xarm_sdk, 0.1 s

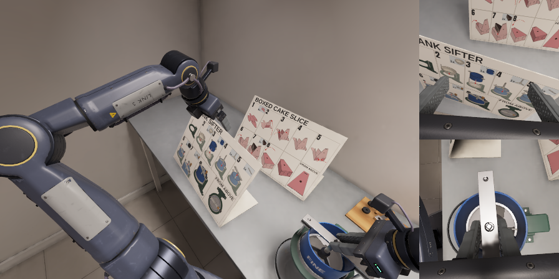R 362 -106 234, 15 47 -87, 95 -31 -1, 23. L 460 329 358, 49 -9 -87, -17 -98 0, 110. Base. Head 35 42. Camera 41 48 722, 61 43 -67, 57 -82 0
right.set_servo_cartesian([361.6, -105.6, 233.7, -179.6, -29.6, 71.6])
right.set_gripper_position(180)
left.set_servo_cartesian([460.2, 328.5, 357.7, -179.9, -30.0, -10.1])
left.set_gripper_position(850)
base.move(0.0, 0.0, 0.0)
head.move(35.1, 41.9)

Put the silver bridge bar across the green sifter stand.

right.set_servo_cartesian([361.9, -106.1, 231.7, -179.6, -29.6, 71.6])
right.set_gripper_position(0)
base.move(0.1, 0.1, 0.0)
